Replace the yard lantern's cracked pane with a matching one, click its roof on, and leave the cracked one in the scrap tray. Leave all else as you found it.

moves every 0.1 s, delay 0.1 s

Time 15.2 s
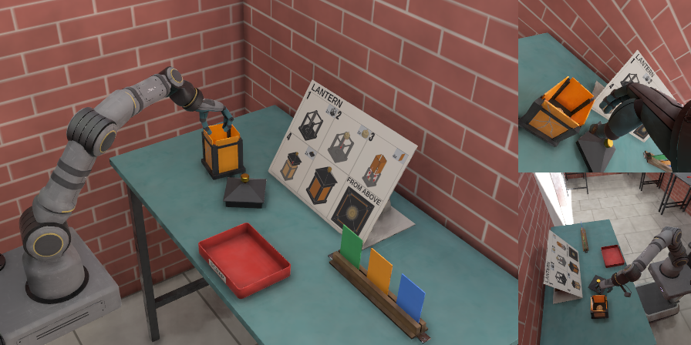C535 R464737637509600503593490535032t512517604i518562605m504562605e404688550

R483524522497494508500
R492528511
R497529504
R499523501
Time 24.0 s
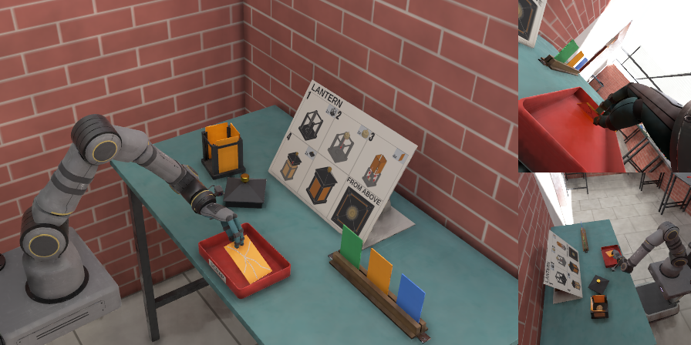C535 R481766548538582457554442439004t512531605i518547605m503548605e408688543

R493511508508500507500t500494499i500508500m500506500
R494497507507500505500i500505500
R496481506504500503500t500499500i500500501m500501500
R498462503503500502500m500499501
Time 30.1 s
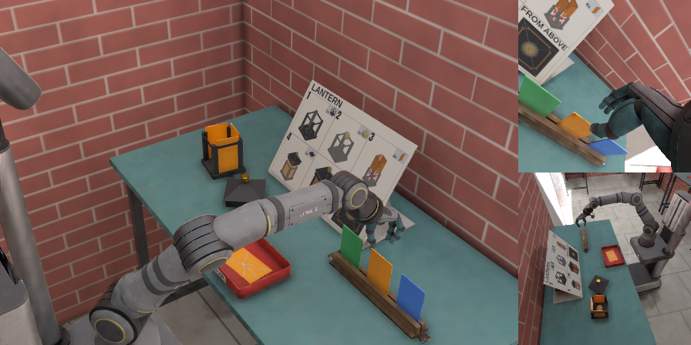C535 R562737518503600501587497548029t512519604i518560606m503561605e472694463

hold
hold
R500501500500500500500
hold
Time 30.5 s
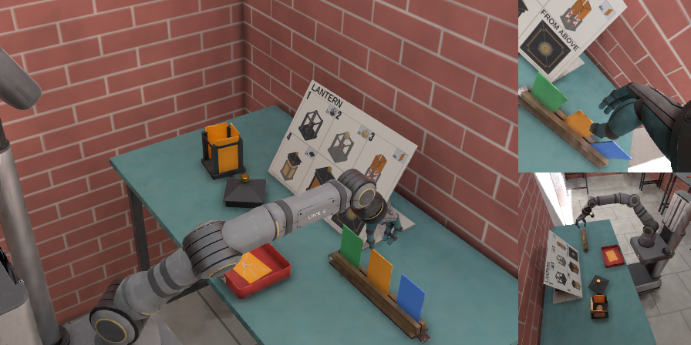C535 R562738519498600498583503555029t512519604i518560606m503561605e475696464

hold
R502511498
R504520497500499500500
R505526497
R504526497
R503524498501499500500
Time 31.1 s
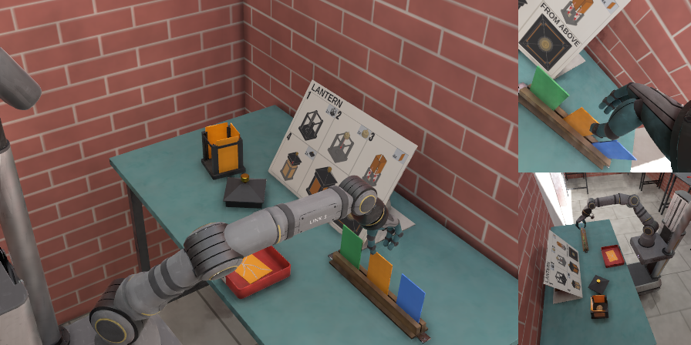C535 R563743518498600498583503555029t512519604i518560606m503561605e476697463

R502521499
R500515500
R500508500
hold
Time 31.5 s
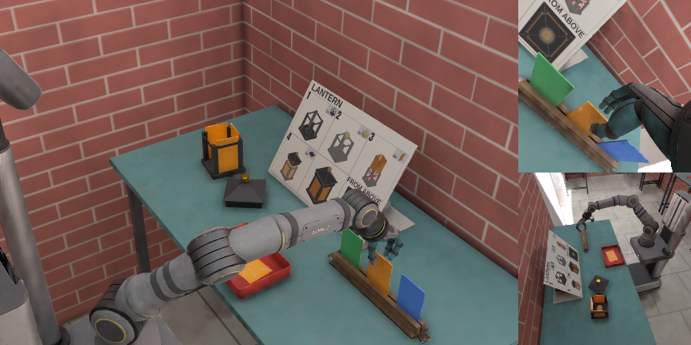C535 R564750518498600499583503556029t512519604i518560606m503561605e477699462

hold
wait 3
Rt500505500i500494500m500495500
hold
R501501500i500494500m500495500
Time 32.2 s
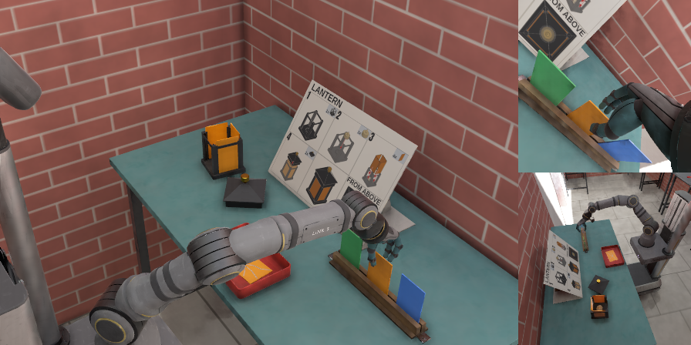C535 R563750517498600499583503556027t512520604i518559606m503560605e477699462

Rt500504500i500494500m500495500
Ri500494500m500495500
Rt500503500i500494499m500495500
Rt500503500i500494499m500495500
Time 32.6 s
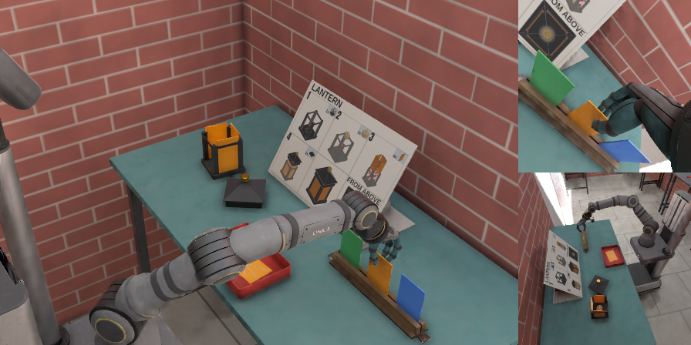C535 R564750517498600499583503556014t512525604i518551606m503553605e477699462

Rt500504500i500495500m500495500
Rt500504500i500496500m500495500
Rt500504500i500495500m500495500
Rt500504500m500495500
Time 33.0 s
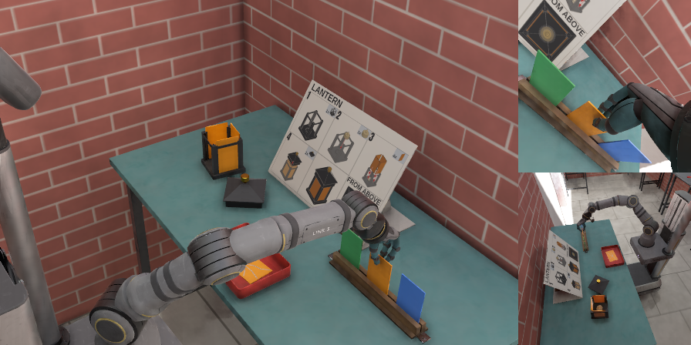C535 R564750517498600499583503556005t513529604i518545605m503547605e477699462

Rt500504500
Rt500503499i500497499m501499499
Rt501508497i499494497m501498498
Rt502513495i499491496m501497498
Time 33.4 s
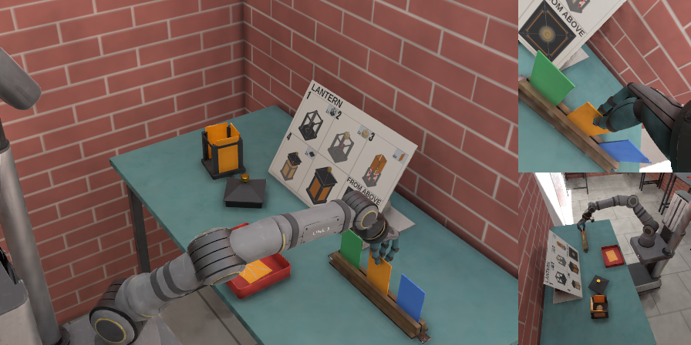C535 R564750517498600499583503556000t513530605i518543606m503543606e477699462

Rm500497498
R500494499t501513495m500496498
R500482499i499491496
R500466500
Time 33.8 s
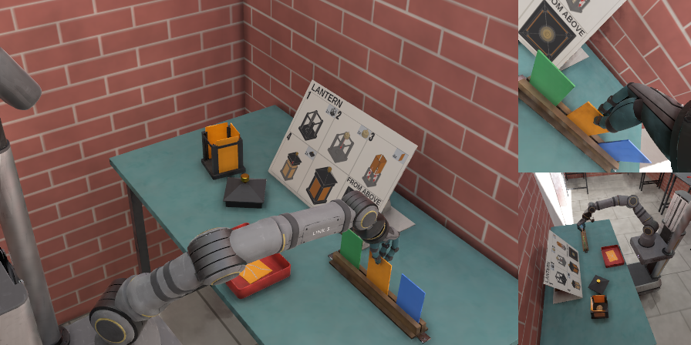C535 R564750517498600499583503556000t513532604i518542605m504543605e477699462

R500452500
R499444501
R499440500
R499445500
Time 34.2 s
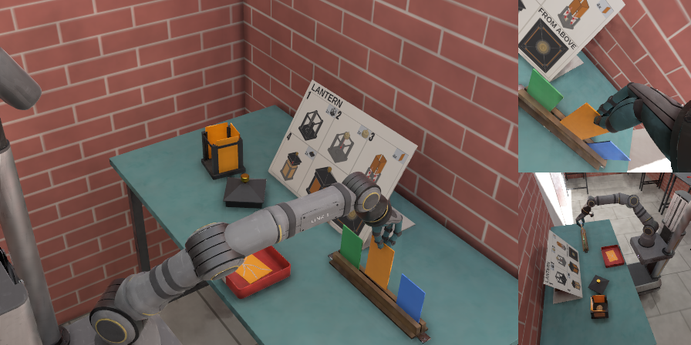C535 R564736517498600499583502556000t513532604i517542605m504543605e476697464

R500455500
R500470500
R500484500
hold
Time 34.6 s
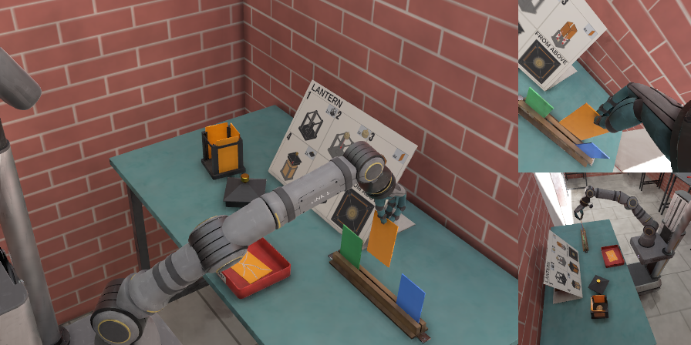C535 R564720517498600499583502556000t513532604i517542605m504543605e477699470

hold
hold
hold
B500502500
B499510500
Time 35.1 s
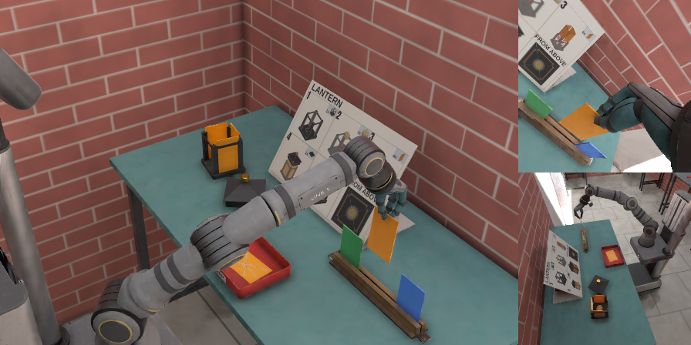C535 R564718517498600499583503556000t513532604i517542605m504543605e478699471

B498521500
B496533500
R499501501 B495542500
B495551500
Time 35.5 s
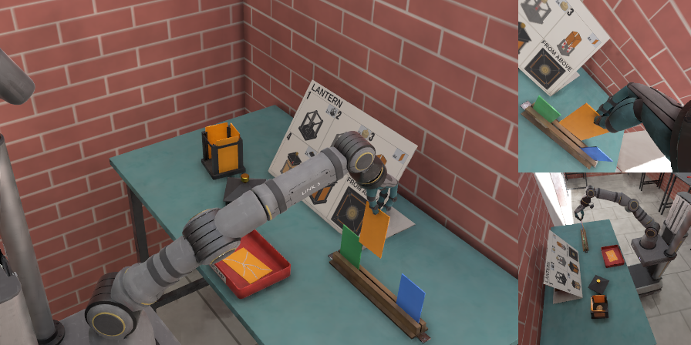C535 R558718523497600499583503556000t513532604i517542605m504543605e472699477

B495557499
B494562499
B493566500
B493567500
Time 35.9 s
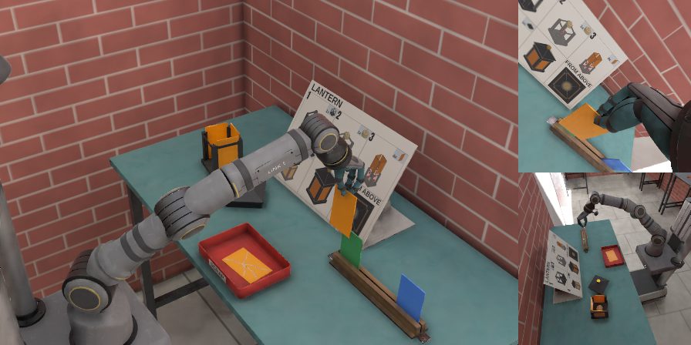C535 R542718541498600499583503556000t513532604i517542605m504543605e456699495

B493565500
B493562500
B494557499
B495550499
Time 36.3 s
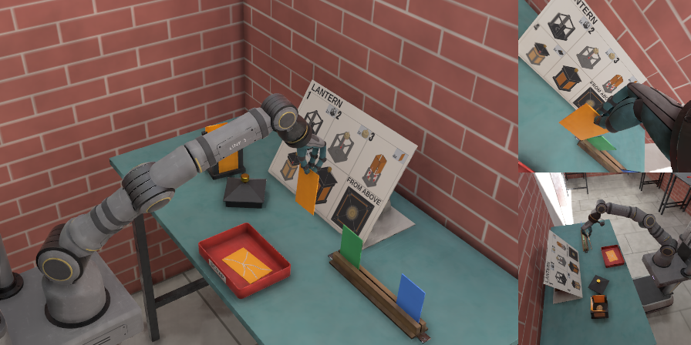C535 R523718562498600499583503556000t513532604i517542605m504543605e437699516

B496542500
B496532500
B497521500
B499510500
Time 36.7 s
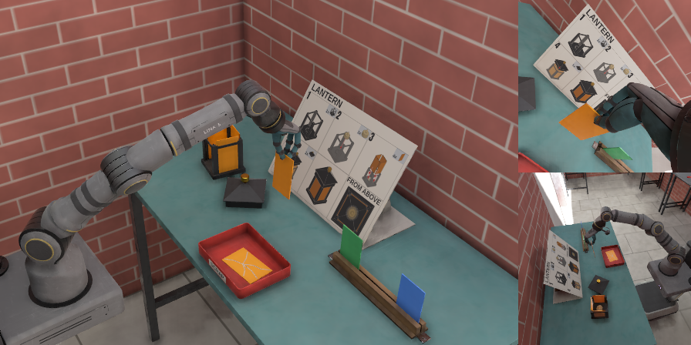C535 R510718576498600499583503556000t513532604i517542605m504543605e424699530

hold
hold
hold
hold
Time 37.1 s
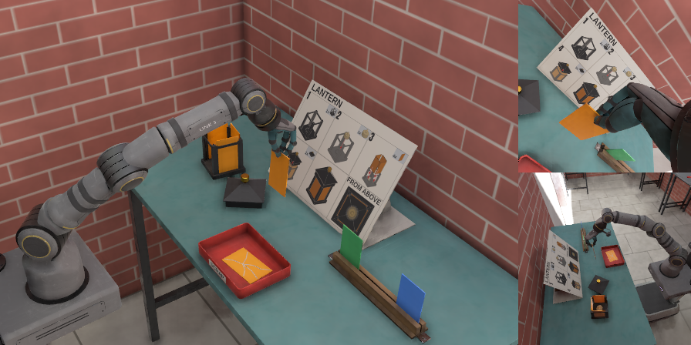C535 R508718578498600499583503556000t513532604i517542605m504543605e422699532

R499498510503501495500
R498494520506501490500
R497490531509502486500
R496489537511502483500
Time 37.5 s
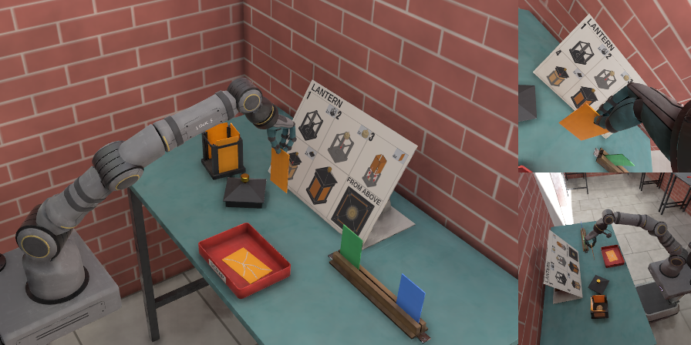C535 R508717581504600503583495555000t513532604i517542605m504543605e420697530

R493488543512502481500
R489488548512502481500
R482490554510503483500
R476492557508503487500
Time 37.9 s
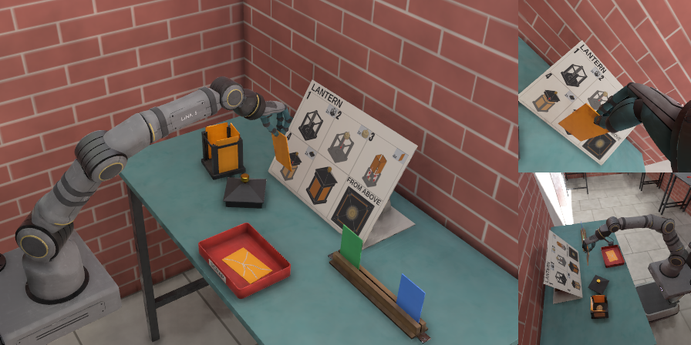C535 R507713596524596515581471551000t513532604i517542605m504543605e413690529

R468495557505503491500
R463497557503503495500
R460499556502503498500
R459500555501503500500
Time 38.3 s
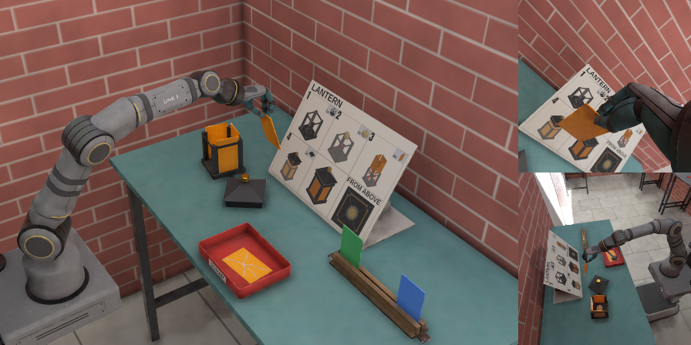C535 R496711615534592519580461546000t512532604i517542605m504543605e405685537

R457502552499504502500e494502525
R454505550497504505500e498505525
R451508545495505509500e500508527
R448512539494505513500e501511529
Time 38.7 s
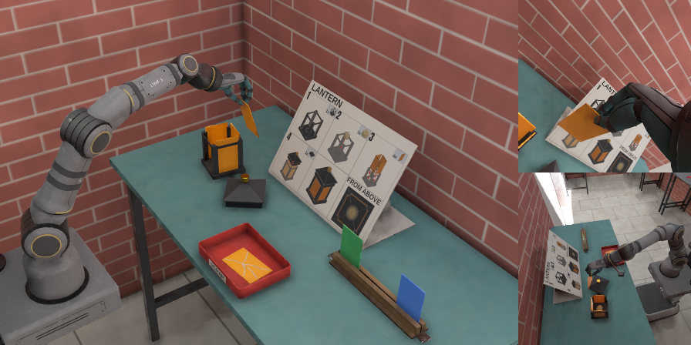C535 R482711632532593517583464543000t512532604i517542605m504543605e402685545

R448514532493505516500e502513530
R450515526492505518500
R459514520493504516500
R469511514495503513500
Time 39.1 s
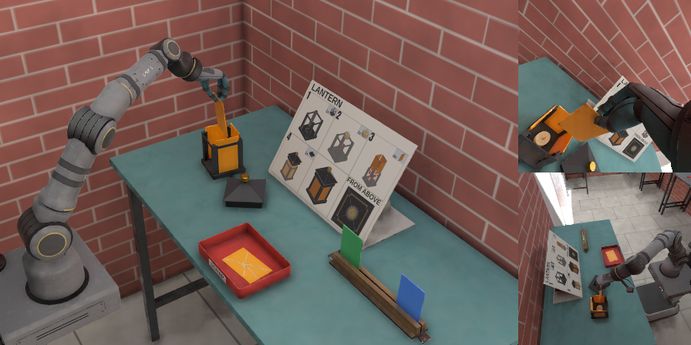C535 R464716643516598507590483540000t512532604i517542605m504543605e402689555

R482507508
R491504504498501504500
R497502501t502513495i500492497m500497499
hold
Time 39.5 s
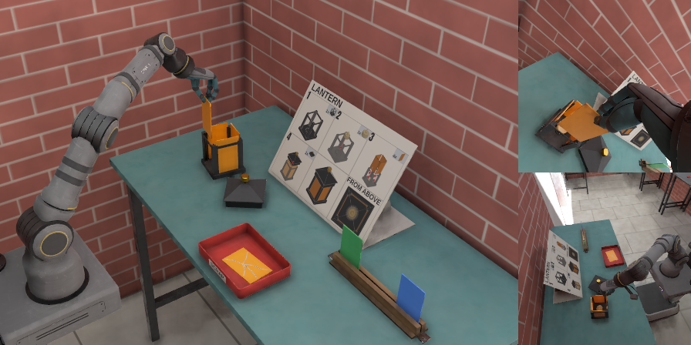C535 R458718645507600503592492538000t513532604i517542605m504543605e403692560

hold
hold
hold
R501505499501499499500
R501509499501499498500
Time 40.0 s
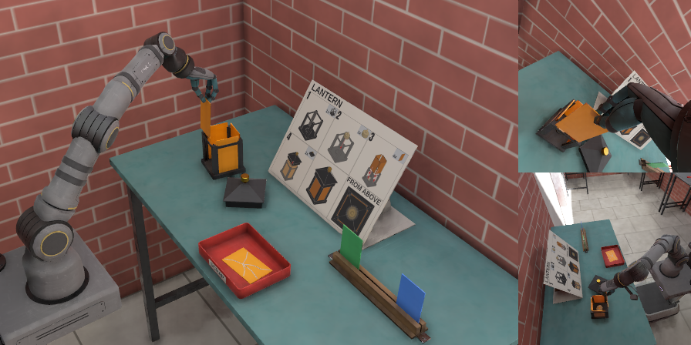C535 R458718645507600503592493538000t513532604i519542605m504544606e403692561

R500512498501499497500
R500512498
R500509498
R501505499500500499500
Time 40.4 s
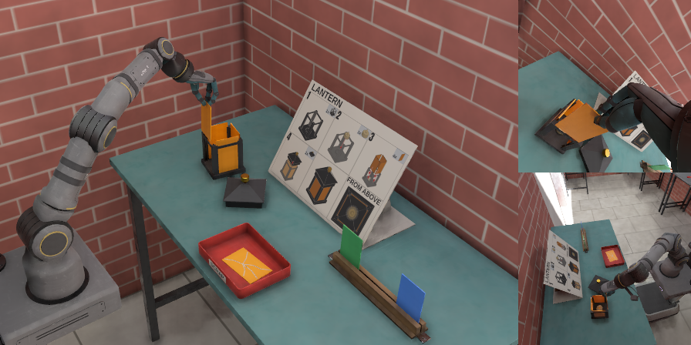C535 R458721645509599504591490539000t513532604i519542605m504544606e402691558

hold
R500502500
hold
Rt503512496m500495498
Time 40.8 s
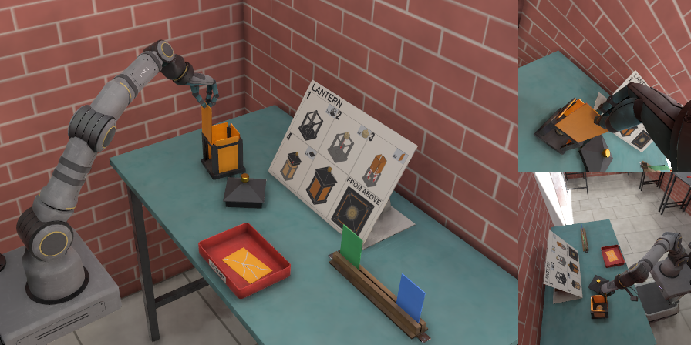C535 R458722645510599504591489539000t513532604i519542605m504544606e402690558

hold
hold
R500500499501502498500
R499500499501503496500
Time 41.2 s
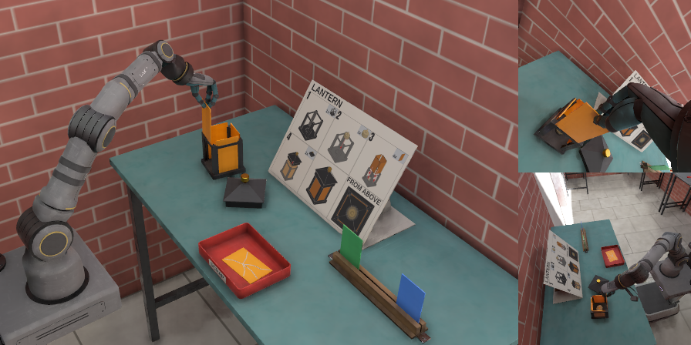C535 R458722645510599504591489539000t514532604i519542605m503543606e402690558

R499500499501503496500
hold
hold
hold
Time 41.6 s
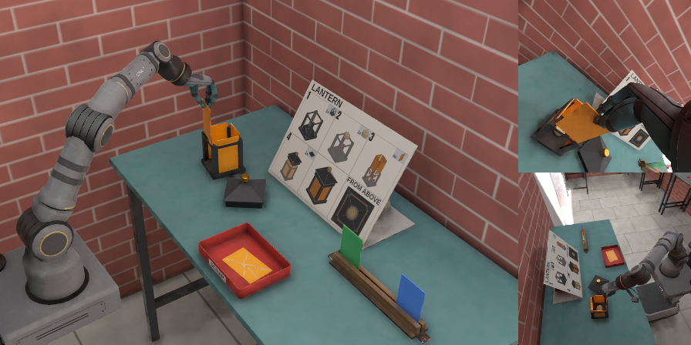C535 R458722645514599505592485536000t514532604i519542605m503543605e400689557

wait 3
R501502500499497500500
R502503500498495500500
R502504500498495501500
R501506500
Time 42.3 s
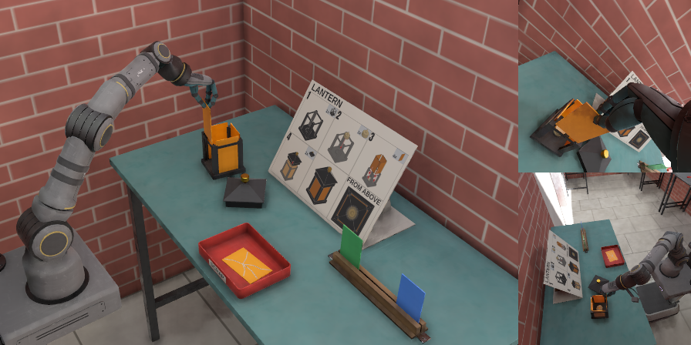C535 R458722645514599504591485539000t514532604i519542605m503543605e401689557

R501507500
R500508500500499500500
R500506499t501512496
hold
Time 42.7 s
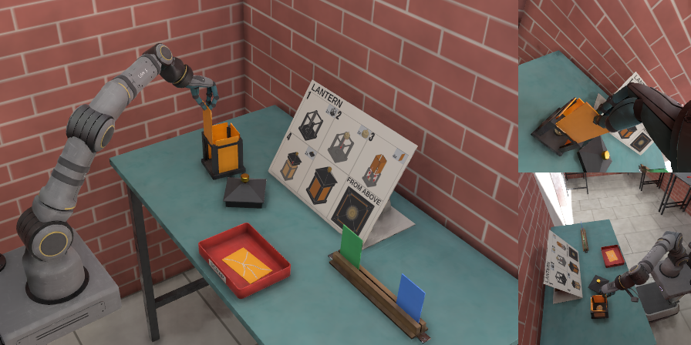C535 R458724645513599503590486541000t514532604i519542605m503543605e401690557

hold
hold
R500514500
R500526500
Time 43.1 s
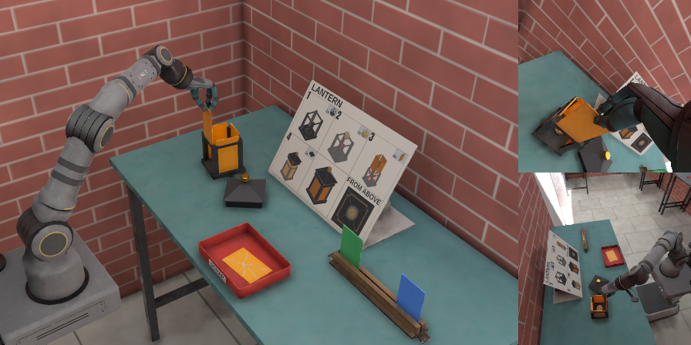C535 R458724645514599504590486542000t513532604i519542605m503543606e401689557

R501539500
R501545499
R500546499
R500541499
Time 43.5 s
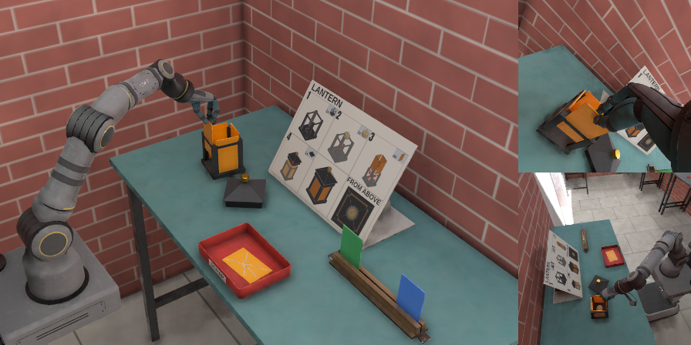C535 R458736645514599504590486542000t513532604i519542605m503543606e401689556

R500532500
R500523500
R500514500
hold
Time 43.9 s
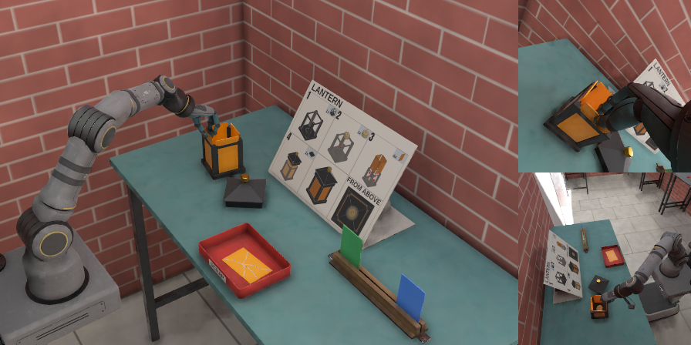C535 R458747645514599504590486542000t513532604i519542605m503543606e402690557

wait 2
Rt501509497i499494498m500497498
R500503500500500501500t500503499i499498499m500499499
Rt500499500i500501500m500501500
Rt500499500m500501500
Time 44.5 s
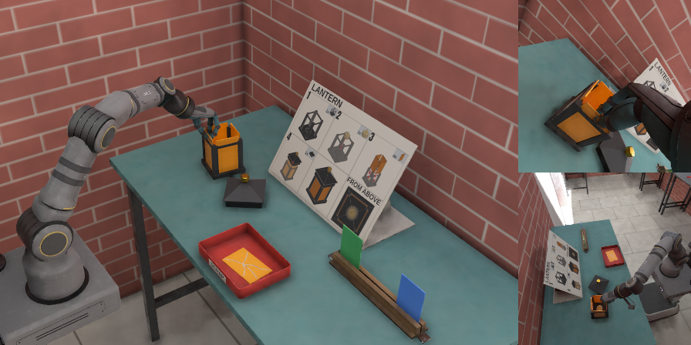C535 R458747645514599504590486542000t513532604i519543606m503543605e402690557

Rt500499500i501505501m500502500
R500500499t500498500i501504500m500503500
R500490499499500502500t500495500i501510500m500507500e503500497
R499479499499500503500t500489500i500517499m500513500e503499496
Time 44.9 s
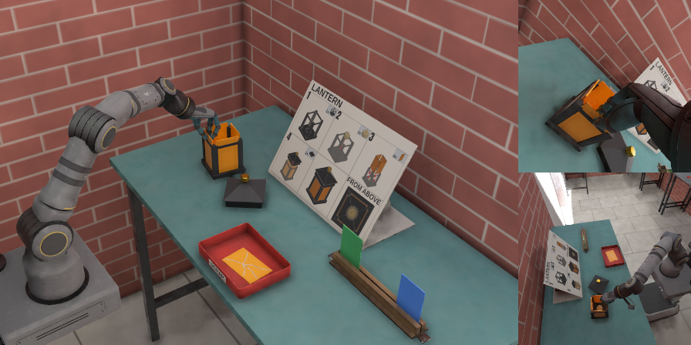C535 R458747645513599504590487542002t513529605i519543606m503545605e402690557

R501469496500500504500t500485500i499520499m500516500e502498494
R505466491501501503500t500489500i499514499m500513500e499495492
R515472478502505498500t500495500e494490485
R526482465503508493500
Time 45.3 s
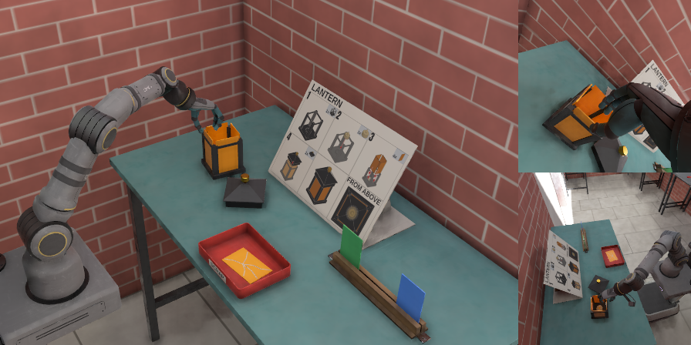C535 R458739644509599504590490541033t513516605i518562605m503561605e403690556

R534494455504511488500
R538503450505512486500
R538515451504512486500
R536526453504511487500
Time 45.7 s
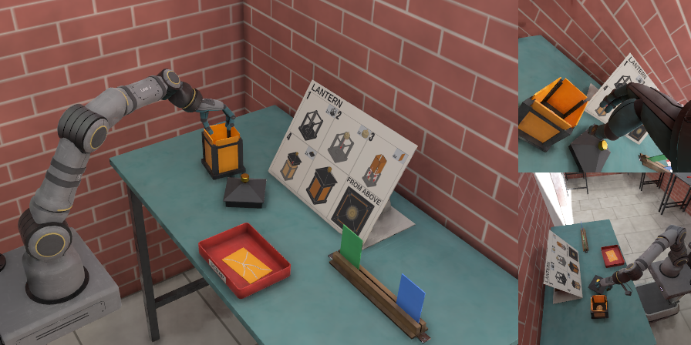C535 R468735631521598506593479531037t513515605i518564605m503564605e399685549

R532537460503509489500
R526543466502507492500
R519541476501505494500
R512537484
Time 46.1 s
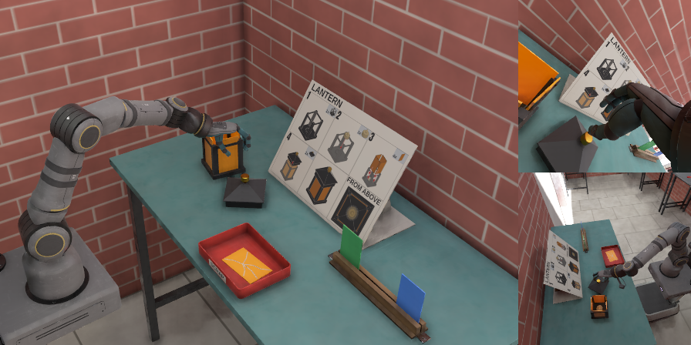C535 R480744617534594507592465519037t513515605i518564605m503564605e397683547

R506532491
R503530496500501499500
R501527498
R501524499
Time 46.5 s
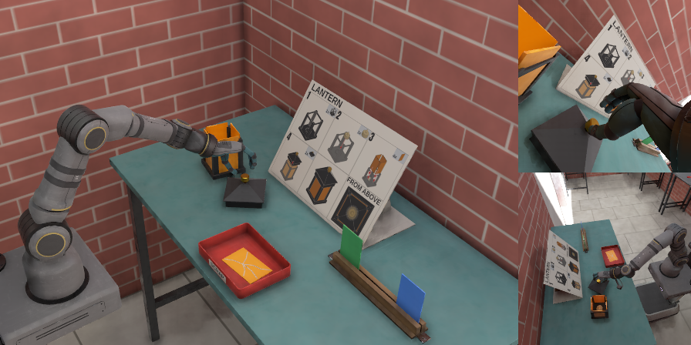C535 R483755613537593507591462517037t513515605i518564605m503564605e400685549

R500516500
R500509500
hold
hold
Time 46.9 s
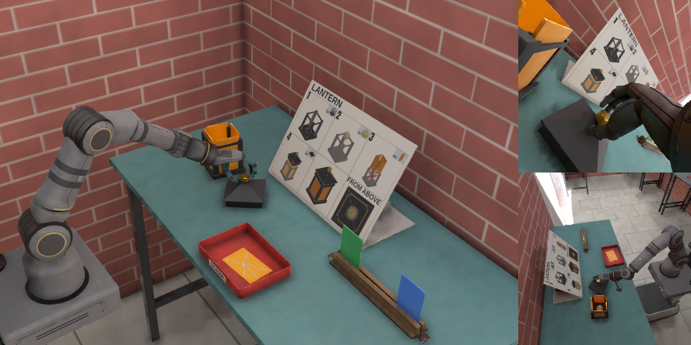C535 R483761613537592506591462516037t513515605i518564605m503564605e402687550

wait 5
R501501498t500506500i500496501m501495500
R502501497
Rt500506500i500495500m500495500
Rt500505500i500494500m500495500
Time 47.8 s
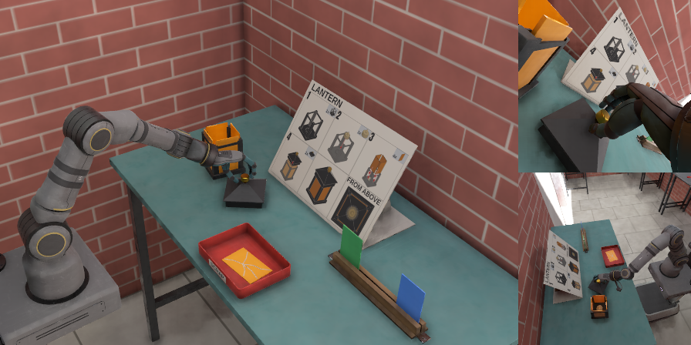C535 R484761613537593506591462517030t513519605i518562606m504561605e402687550

Rt500505500i500494500m500495500
Rt500505500i500494500m500499500
Rt500505500i500494500
Rt500506499i500499499m500501499
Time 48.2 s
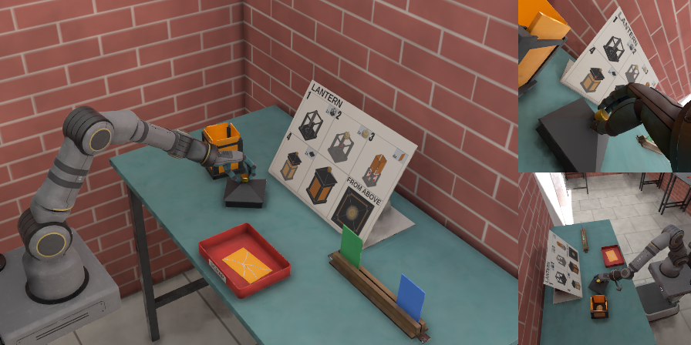C535 R484761612537593506591462517021t513523605i518555606m503558606e402687550

hold
Rt500507498i499493498m500496499
Rt501511497i499489498m500494499
Rt501514495i499486496m500492498
Ri499488496m500494498
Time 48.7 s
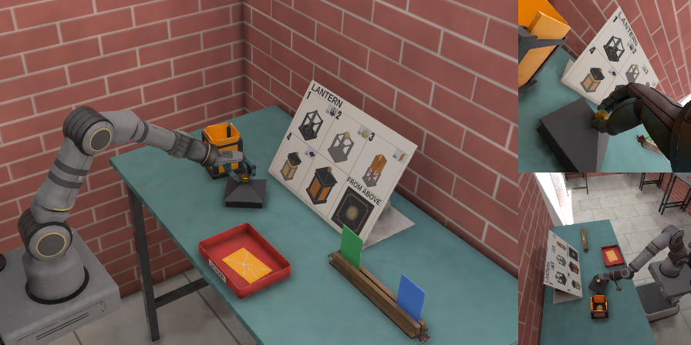C535 R484761612537593506591462516018t513525605i518554606m503557605e402687550

R500500499
R500493499t502514496i499490497
R500485499
R500477500t502510497i500493498m501496499
R500473500
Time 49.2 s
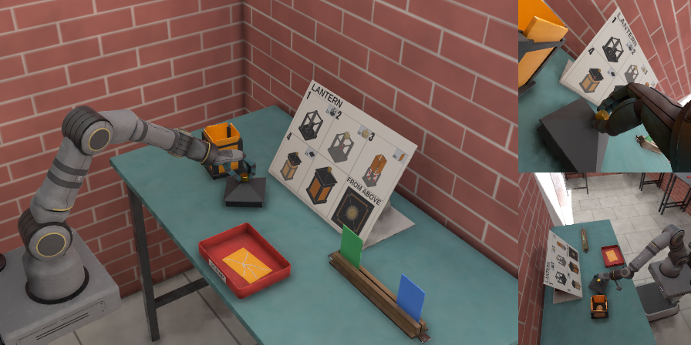C535 R484759612537593506591462517017t512525604i518552605m503557605e401686549

R501471500t501511497i499493498
R501471500t501513497i499492498
R500473500t501515496m500495498
R500478500i499491497
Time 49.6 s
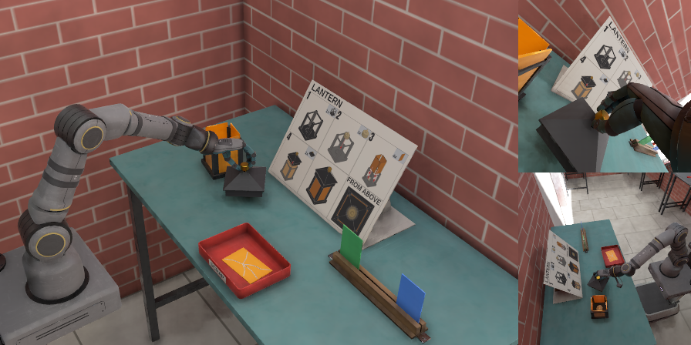C535 R484750612537592506591462516017t513525605i518553605m503557605e398684547

R500485500
hold
Rt502515495
hold
